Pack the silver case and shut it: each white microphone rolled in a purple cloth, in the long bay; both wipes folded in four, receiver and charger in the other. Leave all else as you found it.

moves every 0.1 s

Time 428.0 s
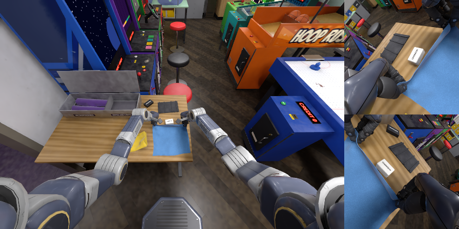C552 R523690378503600492462508592000t515537625i522549625m505547626r488547622l472549610e561618288 L472690378497600492463491408000t514458624i517447626m504453625r488453622l473440609e448621284 E500552

R502499495e505500499 L499498495501500500500
R502498491502499500500e507504493 L499496491502500499500
R503497487504499501500 L499494486504499499500
R503497484505499502500 L500493482505499499500
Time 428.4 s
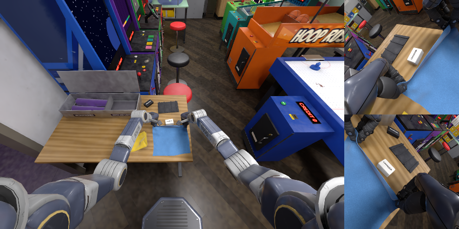C552 R523690376502600495462505592000t515537625i522549625m505547626r488547622l472549610e563620284 L472689375499600495463495407000t514458624i517447626m504453625r488453622l473440609e447624278 E500552

R503497482505499502500 L501493480505499499500
R503498483505499502500 L500494480505499499500
R503499484505498502500 L500496481505499498500
R503500484505498502500 L500497482505499498500
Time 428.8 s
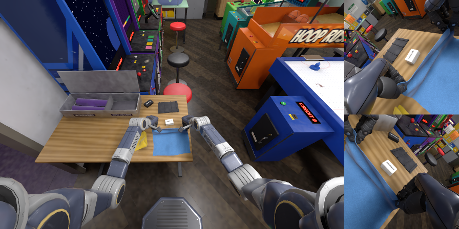C552 R524689370499600503460497592000t515537625i522549625m505547626r488547622l472549610e565626273 L473687368501600503464503407000t514458624i517447626m504453625r488453622l473440609e447629267 E500552

R502500484506499502500 L500498482505499499500
R502500483506499502500 L500498481505499499500
R503500483507499503500 L500499480506499498500
R503501483507500503500 L500501480508500497500
